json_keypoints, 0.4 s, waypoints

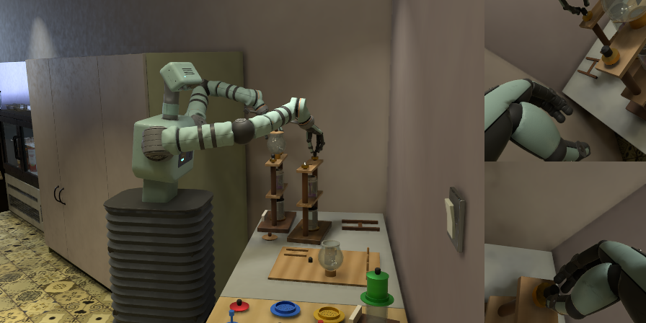R 606 125 329, 0 -2 -100, 71 70 -1, 14, tips 12 25 105, 18 52 106, 4 50 106. L 396 361 344, -1 0 -100, -97 25 0, 38, tips 13 -14 105, 18 -64 105, 3 -64 105. Base. Camera 736 -1928 697, -20 96 -20, 98 20 -3
{"right": {"points": [605.1, 126.8, 449.4, 593.6, 112.9, 329.6, 617.6, 136.6, 329.3], "thumb": [12.5, 24.7, 104.7], "index": [18.2, 52.4, 105.5], "middle": [3.6, 50.0, 105.6]}, "left": {"points": [397.1, 361.0, 464.2, 368.4, 367.9, 344.3, 424.3, 353.4, 344.1], "thumb": [12.9, -14.0, 104.7], "index": [18.1, -64.4, 105.2], "middle": [3.2, -64.3, 105.0]}, "base": [0.0, 0.0, 0.000]}

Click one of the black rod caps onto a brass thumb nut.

{"right": {"points": [603.7, 124.9, 460.9, 590.6, 111.4, 340.9, 617.4, 137.8, 340.9], "thumb": [12.6, 23.4, 104.7], "index": [18.1, 53.6, 105.6], "middle": [3.6, 54.4, 105.6]}, "left": {"points": [397.0, 361.0, 464.2, 368.4, 368.0, 344.3, 424.3, 353.5, 344.0], "thumb": [13.0, -13.7, 104.7], "index": [18.1, -64.5, 105.2], "middle": [3.2, -63.5, 105.0]}, "base": [0.1, 0.0, 0.000]}
